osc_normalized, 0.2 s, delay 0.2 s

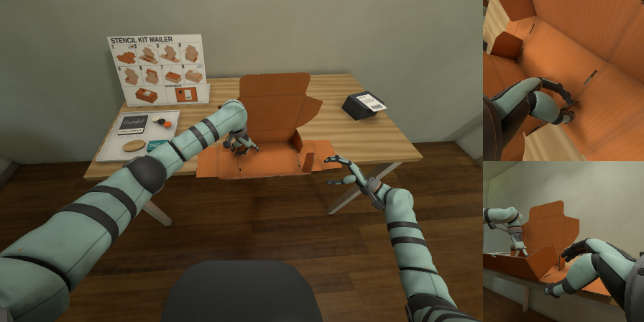R 464 -309 828, 24 87 -43, 81 7 58, 60, tips 13 3 105, 17 76 106, 4 75 106. L 574 21 809, 14 47 -87, -13 88 46, 49, tips 13 -27 104, 24 -44 101, 2 -134 79. Base. Head 0 46. Camera 146 0 1337, 58 0 -81, 0 -100 0

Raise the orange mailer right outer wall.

[-0.028, 0.002, -0.061, 0.001, -0.018, -0.001, -0.49, 0.000, 0.000, 0.000, 0.000, 0.000, 0.000, 0.000, 0.000, 0.000, 0.000, 0.000, 0.000, 0.000, 0.000, 0.000, 0.16, 0.000, 0.000, 0.000, 0.000, 0.000, 0.000, 0.000, 0.000, 0.000, 0.000, 0.000, 0.000, 0.000, 0.000]
